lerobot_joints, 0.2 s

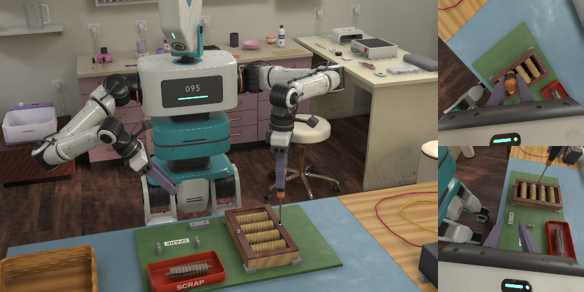R joints 43 50 -34 121 -84 87 -35, 380 -115 168, -2 61 -79, 100 3 0, 43. L joints 103 37 -93 90 100 -95 -65, 501 190 207, 1 0 -100, 89 -45 0, 29. Torso joints 373. Base. Camera 1748 -248 927, -89 18 -42, 21 98 -3
{"right_j1.pos": 43.2, "right_j2.pos": 50.4, "right_j3.pos": -33.6, "right_j4.pos": 120.7, "right_j5.pos": -84.2, "right_j6.pos": 86.8, "right_j7.pos": -34.7, "right_grip.pos": 34, "left_j1.pos": 103.3, "left_j2.pos": 37.5, "left_j3.pos": -93.2, "left_j4.pos": 89.5, "left_j5.pos": 100.3, "left_j6.pos": -94.8, "left_j7.pos": -64.6, "left_grip.pos": 23, "t1.pos": 373.1, "forward.pos": 0.0, "left.pos": 0.0, "turn_left.pos": 0.0}

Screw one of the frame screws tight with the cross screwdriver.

{"right_j1.pos": 43.4, "right_j2.pos": 50.3, "right_j3.pos": -33.7, "right_j4.pos": 120.6, "right_j5.pos": -84.2, "right_j6.pos": 86.9, "right_j7.pos": -34.7, "right_grip.pos": 34, "left_j1.pos": 101.9, "left_j2.pos": 37.7, "left_j3.pos": -92.1, "left_j4.pos": 89.5, "left_j5.pos": 99.5, "left_j6.pos": -95.1, "left_j7.pos": -91.1, "left_grip.pos": 0, "t1.pos": 372.4, "forward.pos": 0.0, "left.pos": 0.0, "turn_left.pos": 0.0}
